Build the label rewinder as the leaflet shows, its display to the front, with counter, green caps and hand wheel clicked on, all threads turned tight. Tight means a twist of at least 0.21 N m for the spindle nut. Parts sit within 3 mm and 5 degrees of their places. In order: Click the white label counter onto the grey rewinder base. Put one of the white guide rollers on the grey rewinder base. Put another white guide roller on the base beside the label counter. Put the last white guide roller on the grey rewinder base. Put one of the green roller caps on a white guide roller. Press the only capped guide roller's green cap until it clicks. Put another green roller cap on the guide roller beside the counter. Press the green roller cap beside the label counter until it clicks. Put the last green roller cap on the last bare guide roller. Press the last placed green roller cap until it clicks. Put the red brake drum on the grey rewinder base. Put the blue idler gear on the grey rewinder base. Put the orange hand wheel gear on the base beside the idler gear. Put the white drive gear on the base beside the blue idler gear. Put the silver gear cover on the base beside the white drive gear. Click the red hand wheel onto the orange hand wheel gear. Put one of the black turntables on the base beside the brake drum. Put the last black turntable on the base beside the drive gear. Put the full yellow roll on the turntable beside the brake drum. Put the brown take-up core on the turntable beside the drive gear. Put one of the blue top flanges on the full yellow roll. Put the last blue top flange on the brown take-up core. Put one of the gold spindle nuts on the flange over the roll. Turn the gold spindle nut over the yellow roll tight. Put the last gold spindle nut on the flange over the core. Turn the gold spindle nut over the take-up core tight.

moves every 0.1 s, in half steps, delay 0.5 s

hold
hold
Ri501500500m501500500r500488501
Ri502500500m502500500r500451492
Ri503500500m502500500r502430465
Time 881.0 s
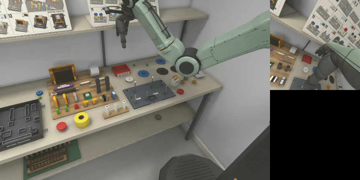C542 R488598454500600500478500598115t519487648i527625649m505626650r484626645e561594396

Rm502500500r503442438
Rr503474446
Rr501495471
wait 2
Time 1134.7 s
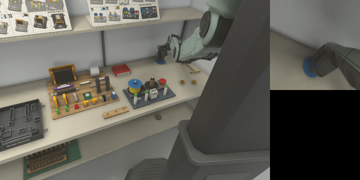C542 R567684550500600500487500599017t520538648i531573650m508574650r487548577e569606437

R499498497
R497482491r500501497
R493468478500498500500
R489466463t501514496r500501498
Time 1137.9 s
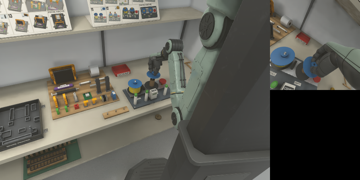C542 R538653460500600500467500595017t519537648i530572650m508574650r487552568e561644363

R498514499
R500512500
R500512500
R500512500
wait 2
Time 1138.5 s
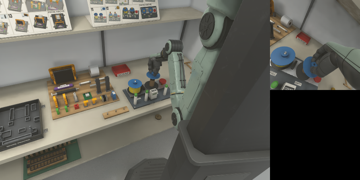C542 R538654460500600500467500595017t519537648i530572650m508574650r487552568e562644362

hold
R500514500
R500526500
R500524500
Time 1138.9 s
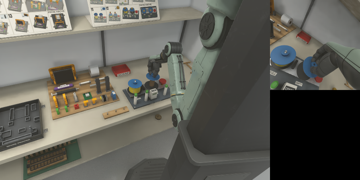C542 R538657460500600500467500595017t519537648i530572650m508574650r487552568e562644361

R500514500t502514496
R500506500t502513497
hold
hold
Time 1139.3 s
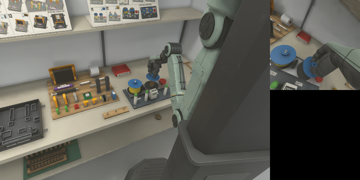C542 R538659460500600500467500595017t519537648i530572650m508574650r487552568e562644359

Rt501510497i500496499m500495498
Rt500503499i500499499m500498499
Rt500499500i500501500m500501500
hold
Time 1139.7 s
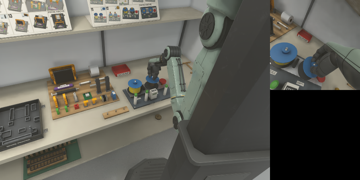C542 R538662460500600500467500595017t519537648i530572650m508574650r487552568e562644358

Ri500501500m500501500
Rt500499500i500501500m500501500
Rt500497500i500503500m500503500
Rt500494500i500507500m500507500r500498503
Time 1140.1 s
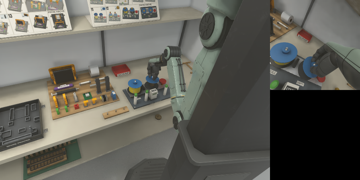C542 R538662460500600500467500595018t519536648i531573649m508574650r487552568e562644358

Rm500505500r500499506
Rt500498500r500499506
Rr500499507
Ri500501500r500499505
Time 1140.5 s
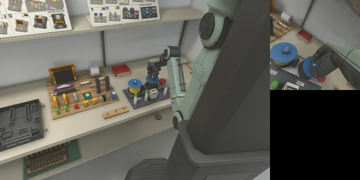C542 R538662460500600500467500595022t519535649i531574650m508576650r487552568e562644358

Rr500498505
hold
hold
R509486504500502500500
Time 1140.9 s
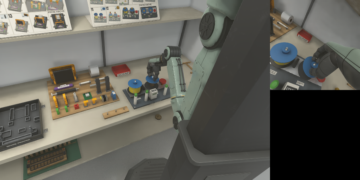C542 R538662460500600500467500595032t519530649i531581650m508582650r487550574e562644358

R521474512t500498500i500502500m500502500
R549478528500504500500m500503500
R576490542500506500500
R591502547500508500500
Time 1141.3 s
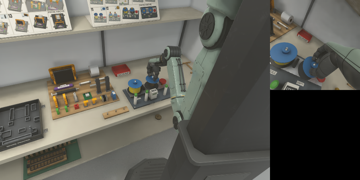C542 R538662460500600500467500595032t519530649i531582650m508581650r487548580e562644358

R599508546500510500500
R603516536501510498500
R603524526501508498500
R604532522
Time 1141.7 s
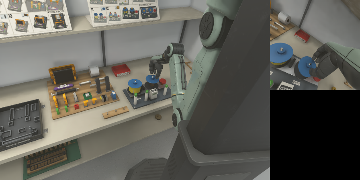C542 R546658464500600500470500595036t519529649i531583650m508584650r487548580e562643364

R602536521
R595534521
R584530518
R561530513
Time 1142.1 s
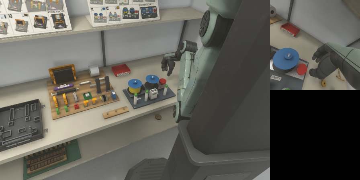C542 R568661473499600500476500597037t519528649i531584650m508584650r487548580e565643371

R538530509
R517526504
R503516499
R498508499
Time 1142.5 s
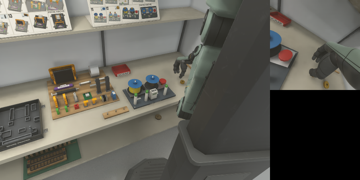C542 R589668478499600500477500597037t519528649i531584650m508584650r487548580e571642377

hold
hold
hold
hold
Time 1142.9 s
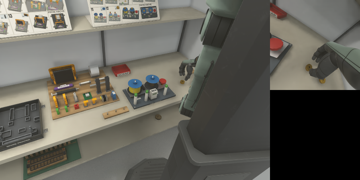C542 R597674480499600500477500597037t519528649i531584650m508584650r487548580e572641378

R500510500
R499520502498500499500
R499528502
R499530502
R500530500501500498500
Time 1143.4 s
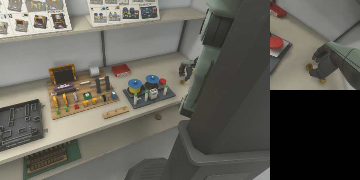C542 R597675480499600500477500597037t519528649i531584650m508584650r487548580e572641377

R501524498t501502500i500499500m500498500
R500518500t501504500
R500512500t501512498i500495499m500495498r500501498
R500506500t500501500i500501500m500499500r500501500
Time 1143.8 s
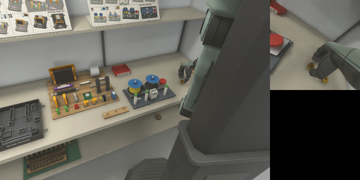C542 R596680480500600499477501597037t519528649i531584650m508584650r487548580e571641377

Rt500497500i500500501r500500501
R500500500t500494501i500501501
Rt500498500i500497500m500497500
Ri500494500m500495500
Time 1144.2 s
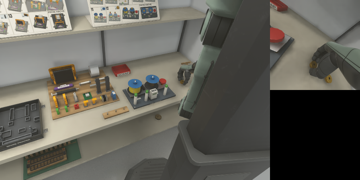C542 R597684480501600500477500597033t520531649i531583650m508583650r487548580e571642376

Ri500494500m500495500
Rt500499500i500495500m500495500
Ri500494500m500495500
Ri500494500m500495500
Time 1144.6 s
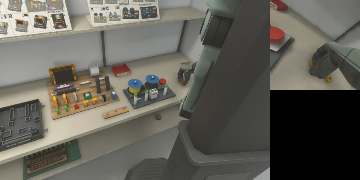C542 R597685480501600500477500597032t520530649i531582650m508581650r487548580e571642375

Ri500499499m500499499
Rt501512498i499496498m500496498r500500498
Rt502523494i498492497m500492496r500500496
Rt503529492i498487496m499488495
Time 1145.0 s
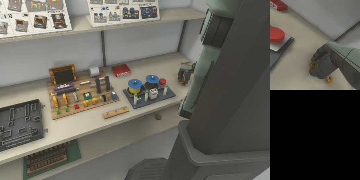C542 R597685480501600500477500597027t520529648i531575650m508575650r487548580e571642375

Rr500500496
Ri498486495m499486494r500500497
Rt502526492r500500497
Rr500500497
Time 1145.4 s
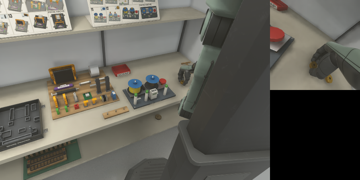C542 R597685480501600500477500597024t520531648i531573650m508574650r487548579e571642375

hold
R500486500500498500500r500501497
R498464499500496500500
R489438498500488500500r500501497
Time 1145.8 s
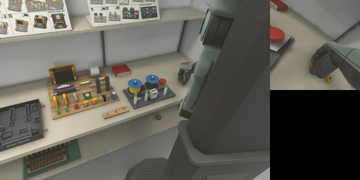C542 R597685480501600500477500597022t520533648i531573650m508573649r487548574e571642375

R477418491500478500500
R459418486499472502500m500487495r500501498
R435432478499470502500
R418450471499468502500r499502499
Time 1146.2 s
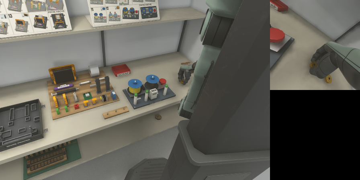C542 R596681480501600500476500597021t520533648i531572650m508573649r487549570e571642376

R409464467499468502500
R407472466497468501500
R405476465499468502500
R404476466499468502500
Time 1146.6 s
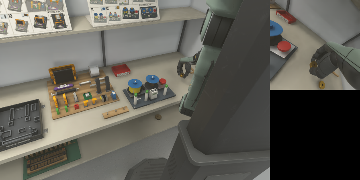C542 R590666477501600500460500592021t520533648i531572650m508573650r487550568e572641379

R404476466499468502500
R404478464499468502500
R404480464499468502500
R404482464499468502500
